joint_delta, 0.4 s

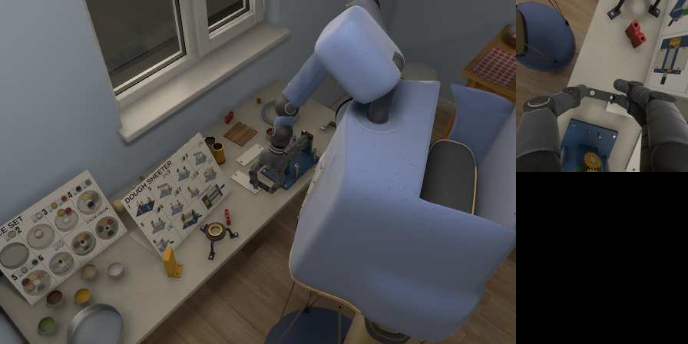R joints 67 77 -119 127 -28 -24 121, 414 -359 107, 16 28 -95, 99 -6 15, 46, tips 0 -36 176, 15 29 177, -15 37 178. Torso joints 910. Base. Camera 46 692 1523, 23 -60 -77, -93 -35 0

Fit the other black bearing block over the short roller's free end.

R524607533541433475503483t500510498i500496500m500487498
